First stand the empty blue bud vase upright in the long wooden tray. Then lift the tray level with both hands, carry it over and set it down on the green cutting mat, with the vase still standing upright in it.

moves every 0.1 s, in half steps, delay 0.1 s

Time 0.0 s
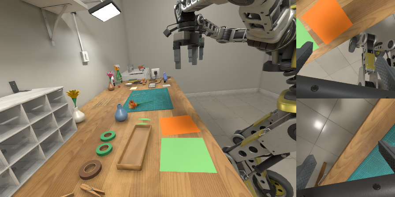C518 R571519464500600500426500433110e631485499 L538517393500600500574500567110e548471322

hold
L493504494500498500500
L485510484501496502491
L474516471503492505500e523512472
L464522461504488507500e545486465
L458524453504486509492
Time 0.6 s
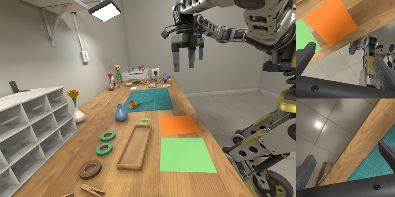C518 R571519464500600500426500433110e631485499 L532521387497600502570501571101e553472316

L450530443504484509500
L442536433506482512493
L437540428506480512500
L436538430506480512493
L436538430505480514500
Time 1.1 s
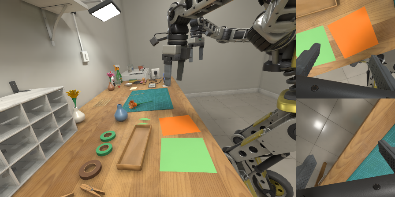C518 R571519464500600500426500433110e631485499 L516530369486599506557503582079e567467309

L436538430505480514492
L436538430506480512500
L436540430506480512493
L437538428505480514500
L436536430505480514492
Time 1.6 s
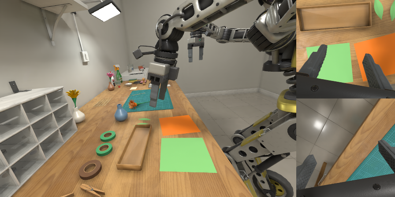C518 R571519464500600500426500433110e631485499 L499541350474596508540503592064e571468307

L436538430506480512500
L436540430507480512493
L436540432507480512500
L437542434506480512496
L449556445504482509500
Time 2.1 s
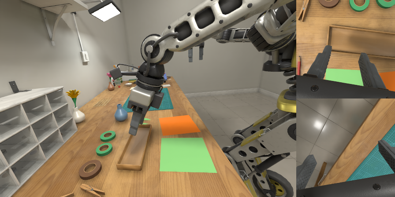C518 R571519464500600500426500433110e631485499 L482552330462592508522501598045e566474307

L460568460504488507500
L476560478503494505500
L491542494
L500520500500498502500
L500506500
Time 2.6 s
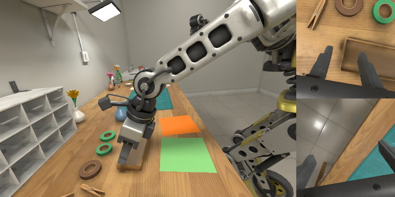C518 R571519464500600500426500433110e631485499 L476565324458590507516500599045e561480308

hold
L500500502
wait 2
L500508500500500500497
L500520500
L500532500500500498492
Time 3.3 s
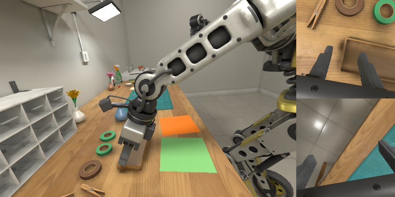C518 R571519464500600500426500433110e631485499 L476566324458590507515500599042e560480309

L500540500500500500488
L498534500
L500524498
L500510498
hold
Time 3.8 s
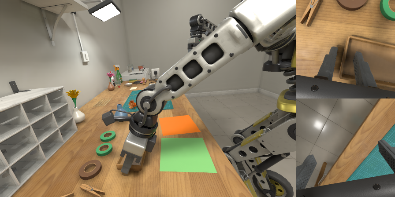C518 R571519464500600500426500433110e631485499 L476575324458590507515500599030e557483310

hold
L500500500500500498470
hold
L500500500500500500500
hold
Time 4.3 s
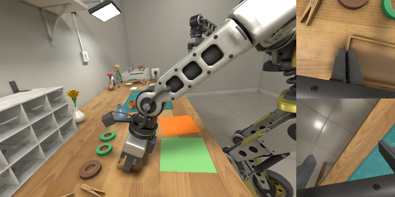C518 R571519464500600500426500433110e631485499 L476575324458591507515500599003e557483310

hold
hold
L498500500504500493500
L500502500507500487500
L504502507506504491500
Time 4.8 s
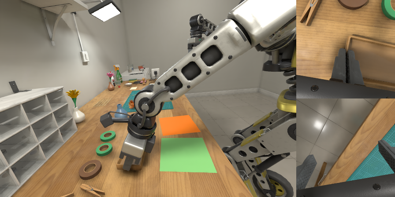C518 R571519464500600500426500433110e631485499 L476574324462592509515496599003e556484310

L510504517503508497500
L519504531500512498500
L526504545500516498500
L530504556500520498500
L534504563500524498500
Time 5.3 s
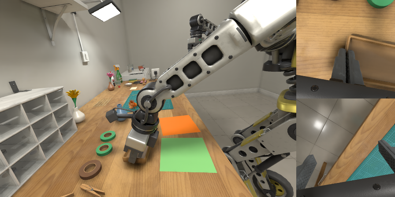C518 R571519464500600500426500433110e631485499 L480574331464592514525495597003e557483310

L538504566500524498500
L538504566500524498500
L537502568500524498500
L539502571500524498500e498502501
L539504571500526498500e495504503
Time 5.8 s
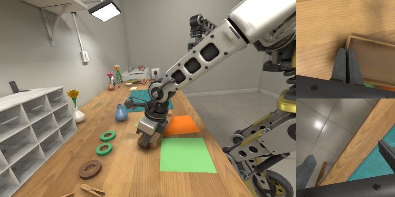C518 R571519464500600500426500433110e631485499 L490574351468592522548496588003e558481310

L539504571500524498500e490506506
L537502568500522498500e493506503
L535502562500520498500
L526502545500516498500
L516504528500510500500
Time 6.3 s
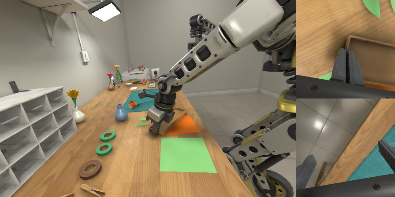C518 R571519464500600500426500433110e631485499 L499574367473592527564496577003e556482311

L509504514499504506500
L505502505500502510500
L504502501500500508500
hold
L500500500500500500500
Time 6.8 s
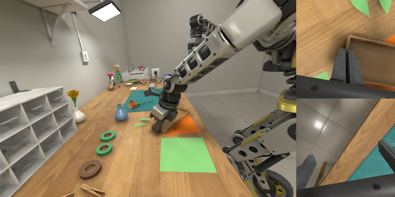C518 R571519464500600500426500433110e631485499 L501575369468591528565500576003e557482310

hold
hold
L500500500500500500525
hold
hold
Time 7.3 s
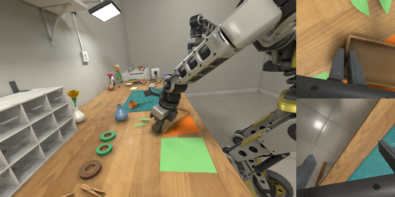C518 R571519464500600500426500433110e631485499 L500575369468591528565500576028e557482311

hold
R499502498500502500497 L500498500
R495508486496508501500e499494498 L500484500
R488516471490516500491e494490492 L498462500
R477528447480530499500e489490487 L493430504
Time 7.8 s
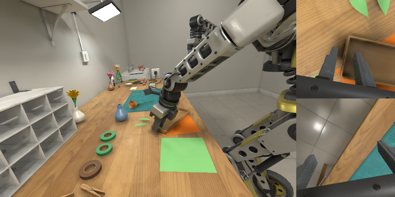C518 R570520461500600496421498438098e630484498 L500571369468591528565500576028e559481310

R468540427471542499490e481508483 L482410514500500500508
R462546417469550499500 L457416533499498498500
R459548410467552501491 L430434554497498495509
R457548410467552501500 L414458570497498495500
R457548412467552501490 L407470575497496497508
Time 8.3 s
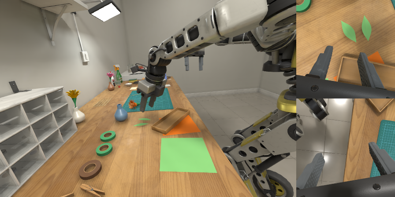C518 R560533438493595470403487481079e624492493 L486551380470592526564500576045e551486314

R457548412465554500500 L405476574497496497500
R457548412465554500491 L405478574497498497506
R456546414467552501500 L409486571497496497500
R454546413467552502490 L419498565496496499500
R456548416467552502500 L444514545
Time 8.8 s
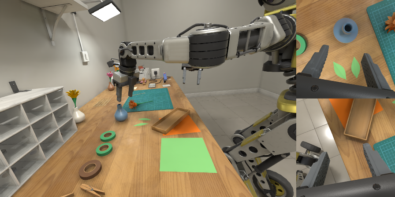C518 R548546415472582450407490535050e620506486 L462547400473594522562499578059e531503340

R459552421469550501495 L470524522498498501500e485508540
R464562434475542500500 L486516507
R472570452481532502500 L493506503
R486558474487518501500 L498502500
R496540491
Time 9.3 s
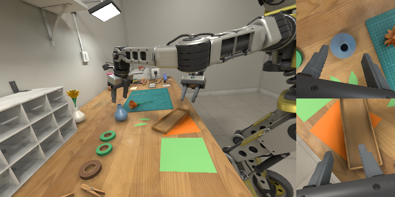C518 R539562399455571446424500565045e618518477 L458550403473594521562500579059e529504346

R498522500500502502500
R500508500
hold
hold
L498508501
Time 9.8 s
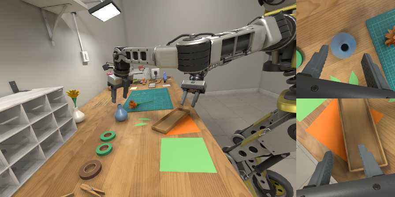C518 R539565399454571447424500566045e619520476 L458550403473594521561500579059e529504346

L495520503500500500497
L490532506
L488538507
L490534506
L493524504
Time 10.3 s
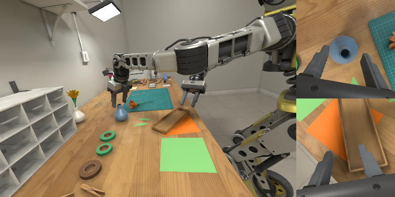C518 R539565399454571447424500565045e619520476 L456558404473594521562500579056e528507349

L495512503
hold
hold
L500498498500500500460
L500498498500500500460
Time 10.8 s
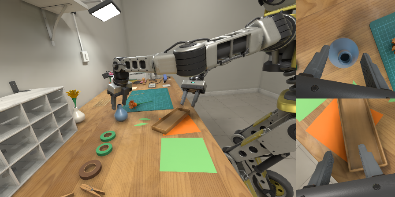C518 R539564399454571447424500565045e619520476 L455559404473594521561500579041e528507350

L500500500500500500460
hold
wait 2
L500484500
L504466501
L522444495
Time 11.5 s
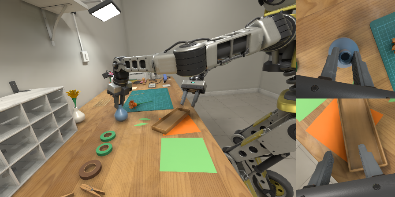C518 R539565399454571447424500565045e619520476 L455557404473594521561500579024e528506350

L545436490
L572454482
L595484479
L606500477
L606502475
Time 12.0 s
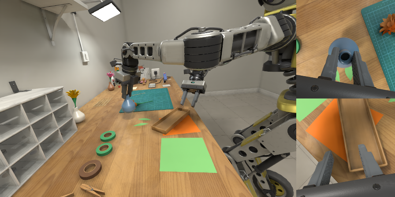C518 R539565399454571447424500565045e619520476 L473547400472594521561501579024e535499331

L606502475
L606502475
L606502477
L606504477e547464458
L604506477
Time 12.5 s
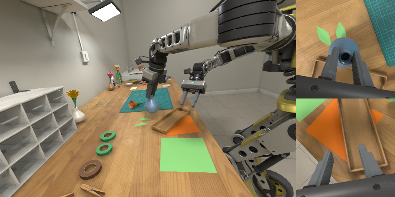C518 R539564399454571447424500565045e619520476 L502547394472594521561501579024e548487316

L593508479
L563520486
L530526495
L511518498
hold
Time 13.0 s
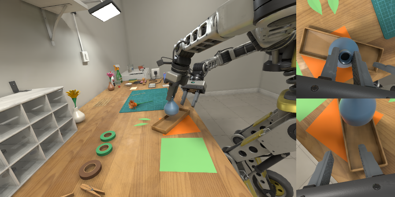C518 R539565399454571447424500565045e619520476 L519552390473594521561500579024e554483312

hold
L500500500
L500502500
L500508498
L500516498
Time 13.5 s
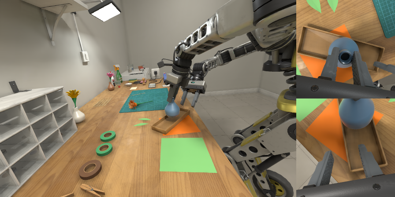C518 R539564399454571447424500565045e619520476 L519552390473594521562500579024e554483312

L499520498
L500522500
L500520500
L500514500
hold
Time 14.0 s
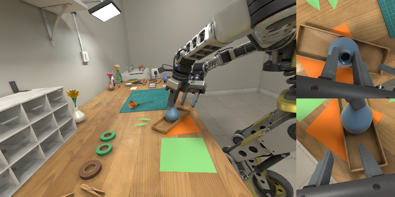C518 R539564399454571447424500565045e619520476 L519558390473594521562500579024e553483313

hold
hold
L500504500500500498521
hold
hold
hold
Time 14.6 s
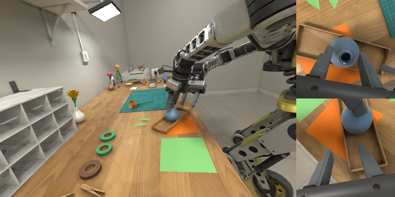C518 R539565399454571447424500565045e619520476 L519559390473594521562500579045e553483313

L502492500
L502480499
L500462490500500502500
L496444481503502505500
L479454466506504508500e552478471
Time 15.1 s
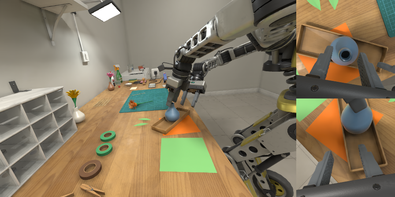C518 R539565399454571447424500565045e619520476 L519553388472594521562500579045e558480310

L452484450509504512500
L438514440513504513500
L440536441513504513500
L448552451509504512500
L462564462506504510500
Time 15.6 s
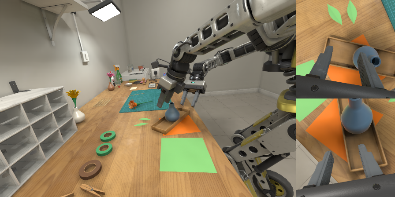C518 R539564399454571447424500565045e619520476 L506554375463587532565499576045e567477306

L475560474503502507500
L485544484501500502500
L493524494502500500500
L499510498
hold
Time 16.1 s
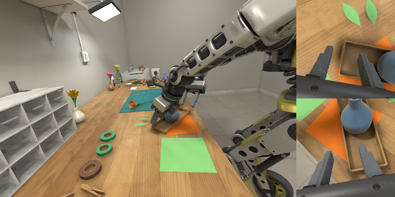C518 R539565399454571447424500565045e619520476 L500565370461585535566500575045e564479307

hold
R500508500500500500496 L500508500500500500497
R500520500500500500489 L500516500500500500489
R500532498 L500528500
R500538498500500500496 L499536498500498500496
